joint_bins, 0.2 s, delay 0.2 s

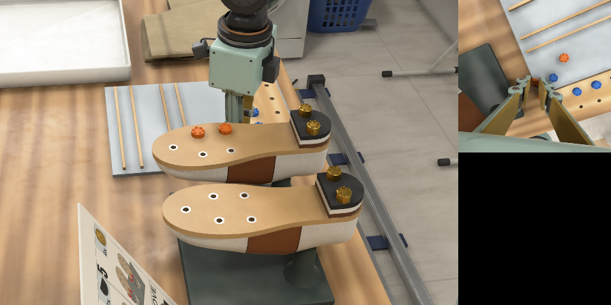R joints 23 26 126 0 27 6, 567 -232 900, 0 0 -100, -50 -87 0, 20. Torso joints 45. Base. Camera 818 810 1737, -17 -77 -62, -98 18 5

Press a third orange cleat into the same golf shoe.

128 124 126 128 134 128 14 128 128 128 128
